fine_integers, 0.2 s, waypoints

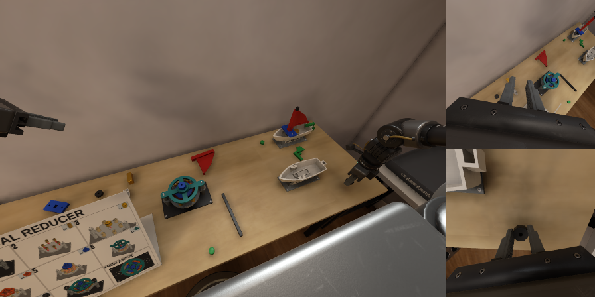R 306 -680 48, 1 0 -100, 27 -96 1, 28. L 598 251 415, 41 -49 -77, -77 -64 0, 23. Base. Camera 124 -28 710, 62 -23 -75, -35 -94 0
30582,-68022,4850,31065,4337,83,2831,59790,25114,41491,24538,-11459,8918,2300,0,0,0

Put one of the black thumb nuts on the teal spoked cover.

31760,-64092,8531,30575,7030,87,121,59793,25174,41479,24536,-11454,8921,2300,-4,0,-3
